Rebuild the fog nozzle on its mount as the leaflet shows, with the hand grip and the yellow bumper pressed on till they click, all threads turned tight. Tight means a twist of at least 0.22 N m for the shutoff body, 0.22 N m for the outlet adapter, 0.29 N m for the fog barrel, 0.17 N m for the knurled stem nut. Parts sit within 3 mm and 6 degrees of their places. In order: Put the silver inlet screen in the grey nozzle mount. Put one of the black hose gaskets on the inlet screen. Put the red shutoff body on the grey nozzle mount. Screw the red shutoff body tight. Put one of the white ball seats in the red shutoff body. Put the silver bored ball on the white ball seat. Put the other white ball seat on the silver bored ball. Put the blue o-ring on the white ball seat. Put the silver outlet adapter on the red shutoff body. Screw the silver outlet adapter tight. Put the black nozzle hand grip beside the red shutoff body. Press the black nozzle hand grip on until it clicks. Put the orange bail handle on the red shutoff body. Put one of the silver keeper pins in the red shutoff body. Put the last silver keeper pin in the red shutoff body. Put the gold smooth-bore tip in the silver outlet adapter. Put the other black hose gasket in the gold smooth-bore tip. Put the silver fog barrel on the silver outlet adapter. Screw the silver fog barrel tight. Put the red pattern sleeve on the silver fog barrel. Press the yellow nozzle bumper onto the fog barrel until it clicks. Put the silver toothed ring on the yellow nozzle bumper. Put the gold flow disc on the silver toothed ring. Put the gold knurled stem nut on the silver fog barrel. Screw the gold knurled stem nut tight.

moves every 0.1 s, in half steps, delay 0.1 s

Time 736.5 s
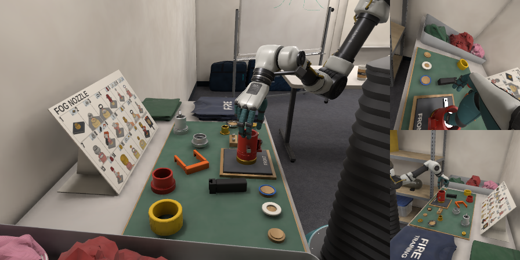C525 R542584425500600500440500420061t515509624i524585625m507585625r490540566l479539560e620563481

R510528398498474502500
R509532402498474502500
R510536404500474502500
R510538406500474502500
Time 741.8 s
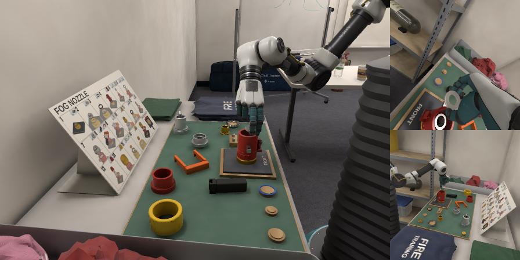C525 R541580435499600498488497401042t515518624i524574626m507575625r490542556l478542551e608556499

R499520543
R500518518
hold
hold
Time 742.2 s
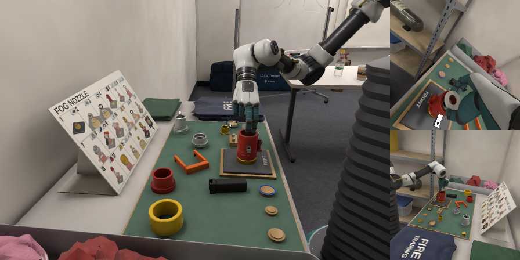C525 R541584441499600497489497401042t515518624i524574626m507575625r490542556l478542551e608555506

hold
R500506500501500496500
R498512500499500494500
R498510498
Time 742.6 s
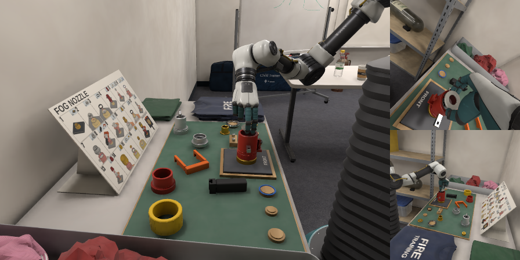C525 R540585441501600497488498401042t515518624i524574626m507575625r490542556l478542551e607554505

R500502498
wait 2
Rt501506499i499497499m500497499
Rt499500500i500499500m500499500
Rt500498500i500502500m500502500
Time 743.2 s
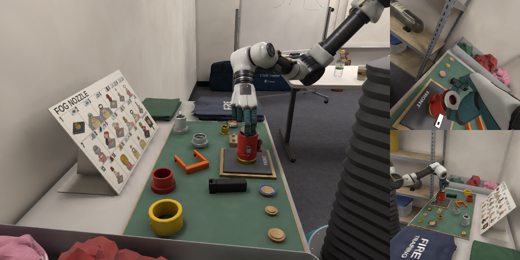C525 R540586441502600497488497401042t515517624i524575625m507575625r490542556l478542551e607554505

Rt500496500i500505500m500505500
Rt500494500i500508500m500507500r500499502l500499501
Rt500495500i500506500m500505500r500497503l501497503
Rt500498500i500503500r500498506l500499504
